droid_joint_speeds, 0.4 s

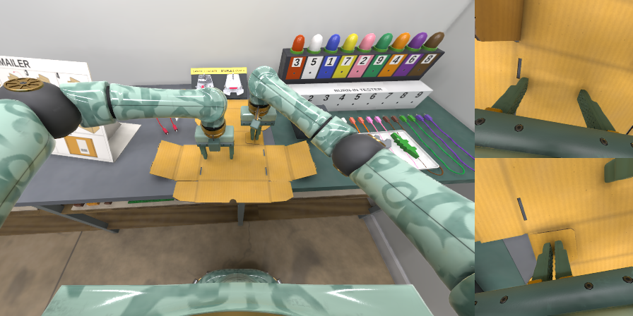R joints 75 6 -57 62 96 -124 86, 600 -65 22, 0 1 -100, -2 100 1, 6. L joints 98 19 -104 89 113 -89 97, 516 66 15, 0 0 -100, 0 -100 0, 80. Torso joints 246. Base. Head 0 54. Camera 178 0 470, 58 0 -81, 0 -100 0

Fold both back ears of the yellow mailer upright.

[0.04, 0.16, 0.00, 0.21, 0.21, -0.17, 0.17, 0.93, 0.08, -0.08, 0.03, -0.01, 0.11, -0.07, 0.06, 0.28, 0.000, 0.000, 0.000, 0.000, 0.00, 0.00]
